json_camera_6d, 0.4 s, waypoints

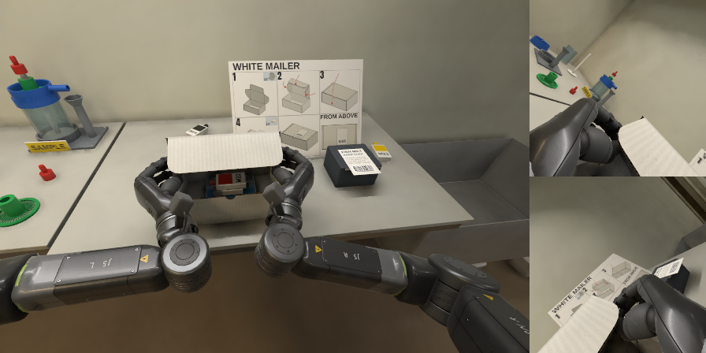R 30 -47 531, -43 -59 69, 89 -39 22, 0, tips 16 41 124, 21 57 126, 4 54 126, -12 50 120, -27 50 109. L -193 -26 502, 12 -63 76, 97 23 4, 0, tips 16 -41 124, 20 -56 127, 5 -54 125, -12 -48 121, -28 -52 109. Base. Head -8 31. Camera 468, 2 -76 -65
{"right": {"position": [0.030, -0.047, 0.531], "rotation": [-0.143, -0.706, -0.693, 0.893, -0.394, 0.218], "gripper": 0.000, "thumb": [0.016, 0.041, 0.124], "index": [0.021, 0.057, 0.126], "middle": [0.004, 0.054, 0.126], "ring": [-0.012, 0.050, 0.120], "little": [-0.027, 0.050, 0.109]}, "left": {"position": [-0.193, -0.026, 0.502], "rotation": [0.199, -0.738, -0.645, 0.973, 0.229, 0.038], "gripper": 0.000, "thumb": [0.016, -0.041, 0.124], "index": [0.020, -0.056, 0.127], "middle": [0.005, -0.054, 0.125], "ring": [-0.012, -0.048, 0.121], "little": [-0.028, -0.052, 0.109]}, "base": [0.000, 0.000, 0.000], "head": [-0.141, 0.542]}

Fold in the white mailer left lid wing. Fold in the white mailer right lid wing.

{"right": {"position": [0.029, -0.020, 0.543], "rotation": [-0.133, -0.639, -0.757, 0.891, -0.412, 0.192], "gripper": 0.000, "thumb": [0.016, 0.040, 0.124], "index": [0.021, 0.058, 0.126], "middle": [0.004, 0.055, 0.125], "ring": [-0.012, 0.051, 0.120], "little": [-0.027, 0.051, 0.109]}, "left": {"position": [-0.191, 0.001, 0.513], "rotation": [0.220, -0.675, -0.704, 0.967, 0.248, 0.064], "gripper": 0.000, "thumb": [0.016, -0.040, 0.124], "index": [0.021, -0.057, 0.127], "middle": [0.005, -0.055, 0.125], "ring": [-0.012, -0.049, 0.121], "little": [-0.027, -0.053, 0.109]}, "base": [0.000, 0.000, 0.000], "head": [-0.140, 0.542]}
